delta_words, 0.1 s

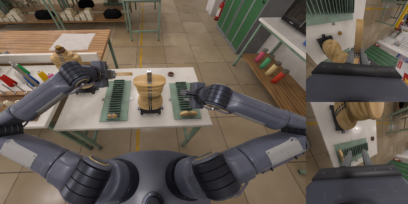R 174 494 379, -19 76 61, 5 -62 78, 31. L -210 434 465, 25 66 71, -3 -73 69, 16. Base. Camera 789, 0 83 56, 100 0 0

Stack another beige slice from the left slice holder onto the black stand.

R right 28 down 45 away 8 tipnear 10 ccw 2 tipleft 1 L right 28 up 32 near 5 tipaway 9 close 16 B500500500
